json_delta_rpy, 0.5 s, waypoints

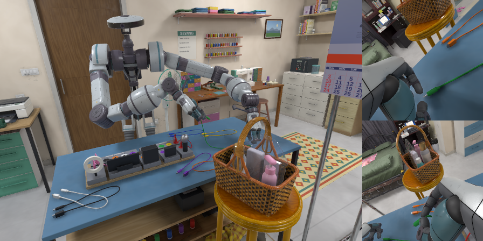R 632 382 208, -1 75 -66, 96 -19 -23, 0, tips 24 49 133, 27 69 136, 8 55 84. L 639 668 23, 0 0 -100, -100 9 0, 8, tips 24 -38 133, 26 -79 136, 8 -54 93. Base. Camera 1617 83 576, -92 16 -35, 19 98 -4

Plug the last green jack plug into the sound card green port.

{"right": {"position": {"x": -0.1, "y": -0.2, "z": 0.3}, "thumb": {"thumb_x": 0.1, "thumb_y": 4.1, "thumb_z": -2.0}, "index": {"index_x": 0.7, "index_y": -4.1, "index_z": -2.1}, "middle": {"middle_x": 0.0, "middle_y": 0.0, "middle_z": 0.2}}, "left": {"position": {"x": 14.3, "y": -19.1, "z": -8.9}, "thumb": {"thumb_x": 0.0, "thumb_y": 0.1, "thumb_z": 0.0}, "middle": {"middle_x": 0.5, "middle_y": 0.1, "middle_z": 0.3}}, "base": {"forward": -0.1, "left": 0.1, "turn_left": 0.0}}
